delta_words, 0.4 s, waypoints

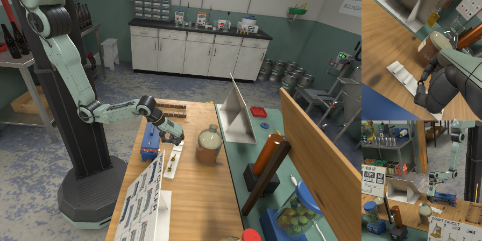R 16 673 684, -1 100 -1, 100 1 3, 4, tips 22 39 129, 24 71 131, 8 53 81, -14 49 72. Base. Camera 757, 6 61 79, 100 -9 0

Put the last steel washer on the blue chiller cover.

R left 73 up 35 near 22 cw 2 close 4t501504498i501495498m500500498r500501498 B500500500
